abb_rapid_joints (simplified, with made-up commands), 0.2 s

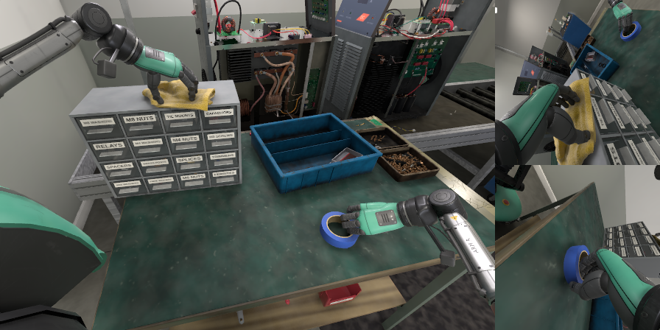R joints 44 10 -28 47 -106 80 47, 558 -61 22, 41 34 -85, -61 79 1, 11, tips 16 35 124, 20 60 126, 4 61 126, -13 66 121, -28 56 109. L joints 48 82 -31 89 102 -65 -54, 504 462 327, 31 18 -93, -64 76 -7, 64, tips 14 -7 125, 21 -85 125, 4 -86 125, -13 -87 122, -28 -89 109. Torso joints 425. Camera 78 38 581, 68 34 -65, 45 -89 0
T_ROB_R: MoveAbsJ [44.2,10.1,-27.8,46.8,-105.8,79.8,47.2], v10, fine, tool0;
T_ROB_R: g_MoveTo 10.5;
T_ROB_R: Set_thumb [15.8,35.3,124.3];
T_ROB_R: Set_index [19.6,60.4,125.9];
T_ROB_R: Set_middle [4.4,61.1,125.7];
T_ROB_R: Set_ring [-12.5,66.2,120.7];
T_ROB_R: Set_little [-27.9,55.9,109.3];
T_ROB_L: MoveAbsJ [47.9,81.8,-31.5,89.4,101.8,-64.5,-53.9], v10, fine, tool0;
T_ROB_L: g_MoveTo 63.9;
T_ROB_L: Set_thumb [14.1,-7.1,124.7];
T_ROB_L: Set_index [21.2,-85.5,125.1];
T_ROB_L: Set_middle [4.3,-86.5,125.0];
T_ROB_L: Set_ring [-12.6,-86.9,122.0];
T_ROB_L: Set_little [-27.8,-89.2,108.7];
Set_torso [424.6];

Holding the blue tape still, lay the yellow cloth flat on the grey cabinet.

T_ROB_R: MoveAbsJ [44.4,9.9,-27.9,46.2,-105.9,79.7,47.1], v20, fine, tool0;
T_ROB_R: g_MoveTo 0.0;
T_ROB_R: Set_thumb [18.7,63.1,112.3];
T_ROB_R: Set_index [20.0,43.2,119.5];
T_ROB_R: Set_middle [4.1,52.5,122.5];
T_ROB_R: Set_ring [-12.5,66.2,121.6];
T_ROB_R: Set_little [-27.8,56.6,109.3];
T_ROB_L: MoveAbsJ [48.5,80.6,-31.6,88.1,100.2,-64.7,-52.2], v30, fine, tool0;
T_ROB_L: g_MoveTo 63.7;
T_ROB_L: Set_thumb [14.8,-7.1,124.8];
T_ROB_L: Set_index [20.9,-85.0,124.8];
T_ROB_L: Set_middle [3.4,-87.4,125.0];
T_ROB_L: Set_ring [-12.6,-86.6,121.9];
